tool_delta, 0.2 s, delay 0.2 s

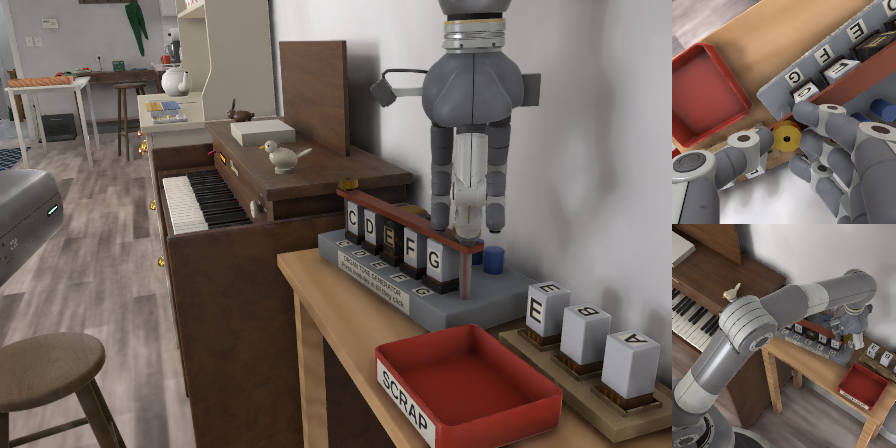R 136 195 587, 0 100 0, 21 0 98, 25, tips 0 -22 175, 30 17 177, 0 26 179, -30 17 176. Camera 1130, -1 32 95, 100 4 0

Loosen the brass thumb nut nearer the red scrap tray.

R501500499500500495500t500499500i500501500m500501499r500501500
